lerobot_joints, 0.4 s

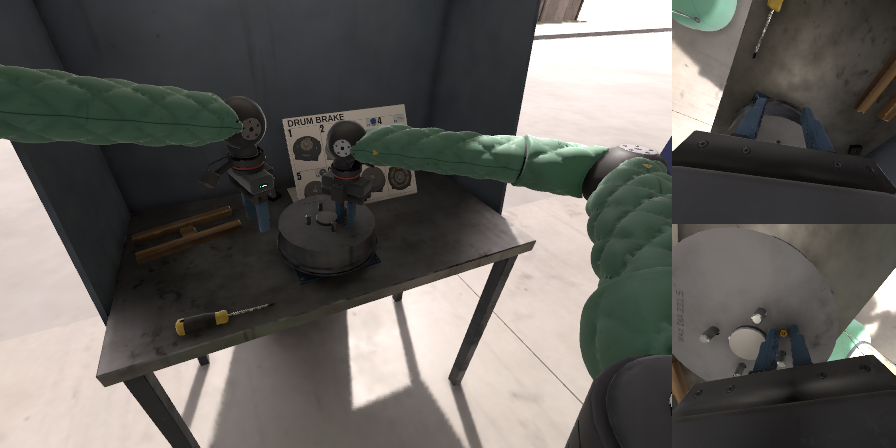R joints 80 65 -82 112 -94 91 106, 708 -387 930, 0 0 -100, -87 -50 0, 18. L joints 109 10 -109 96 108 -73 0, 715 -171 1002, 0 0 -100, 99 17 0, 50. Torso joints 630. Base. Head -29 36. Camera 141 -48 1404, 71 -39 -59, -48 -88 0
{"right_j1.pos": 80.4, "right_j2.pos": 65.2, "right_j3.pos": -81.8, "right_j4.pos": 112.1, "right_j5.pos": -94.5, "right_j6.pos": 91.0, "right_j7.pos": 106.4, "right_grip.pos": 16, "left_j1.pos": 109.4, "left_j2.pos": 10.1, "left_j3.pos": -108.8, "left_j4.pos": 95.5, "left_j5.pos": 107.8, "left_j6.pos": -73.4, "left_j7.pos": -0.3, "left_grip.pos": 45, "t1.pos": 629.6, "forward.pos": 0.0, "left.pos": 0.0, "turn_left.pos": 0.0, "pan.pos": -28.7, "tilt.pos": 35.8}

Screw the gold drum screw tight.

{"right_j1.pos": 80.7, "right_j2.pos": 65.3, "right_j3.pos": -82.1, "right_j4.pos": 112.0, "right_j5.pos": -94.3, "right_j6.pos": 90.9, "right_j7.pos": 54.5, "right_grip.pos": 16, "left_j1.pos": 109.4, "left_j2.pos": 10.1, "left_j3.pos": -108.8, "left_j4.pos": 95.5, "left_j5.pos": 107.8, "left_j6.pos": -73.4, "left_j7.pos": -0.3, "left_grip.pos": 45, "t1.pos": 629.1, "forward.pos": 0.0, "left.pos": 0.0, "turn_left.pos": 0.0, "pan.pos": -28.6, "tilt.pos": 35.8}
